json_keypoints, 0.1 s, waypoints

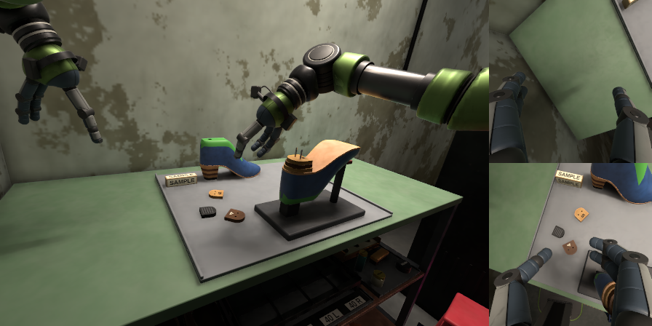R 483 -112 192, 48 13 -87, 19 -98 -4, 57, tips 0 -37 145, 12 36 147, -12 37 147. L 689 223 228, 25 -2 -97, -72 -67 -18, 126, tips 0 75 145, 12 -74 147, -12 -74 147. Base. Camera 96 241 342, 71 -62 -33, -64 -77 9
{"right": {"points": [425.2, -126.9, 296.6, 475.5, -74.2, 193.9, 490.2, -149.4, 191.1], "thumb": [0.0, -37.2, 145.0], "index": [11.5, 36.4, 146.5], "middle": [-11.5, 36.8, 146.8]}, "left": {"points": [658.8, 224.8, 343.9, 636.4, 173.9, 214.9, 741.8, 271.7, 240.8], "thumb": [0.0, 75.2, 145.4], "index": [11.5, -74.1, 146.5], "middle": [-11.5, -74.1, 146.5]}, "base": [0.0, 0.0, 0.000]}

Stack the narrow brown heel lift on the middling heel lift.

{"right": {"points": [485.8, -97.9, 224.1, 478.5, -60.8, 103.8, 516.3, -128.0, 105.5], "thumb": [0.0, -37.4, 145.1], "index": [11.5, 36.8, 146.6], "middle": [-11.5, 37.4, 146.8]}, "left": {"points": [660.0, 225.5, 343.1, 637.7, 174.6, 214.0, 743.0, 272.5, 240.0]}, "base": [-0.6, -0.5, 0.000]}
